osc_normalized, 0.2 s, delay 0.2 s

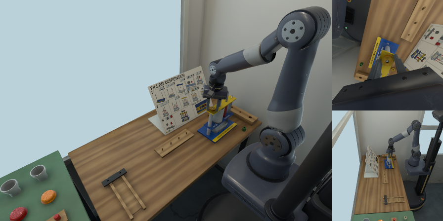R 396 -37 204, 0 0 -100, 77 64 0, 37. Base. Camera -39 610 778, 62 -49 -62, -64 -77 -3

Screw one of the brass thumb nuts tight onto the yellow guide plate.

[0.000, 0.001, -0.001, -0.002, 0.000, 0.180, 0.33, 0.000, 0.000, 0.000]
